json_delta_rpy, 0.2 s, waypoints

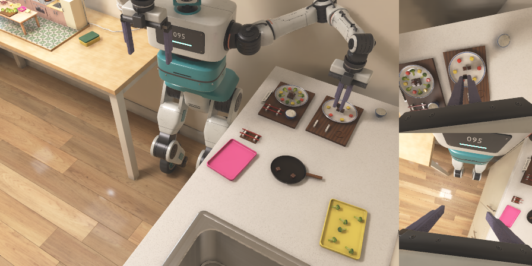R 373 4 278, 0 0 -100, 0 100 0, 128. L 113 621 64, 1 0 -100, 17 99 0, 12. Base. Camera 1239 559 991, -63 -27 -73, -40 92 0

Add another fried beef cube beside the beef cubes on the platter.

{"right": {"position": {"x": 0.2, "y": 0.0, "z": 0.0}}, "left": {"position": {"x": -3.5, "y": 0.6, "z": -11.0}, "rotation": {"roll": 0.1, "pitch": 0.2, "yaw": -0.1}, "grip": 0.09}, "base": {"forward": 0.2, "left": -0.1, "turn_left": 0.0}}
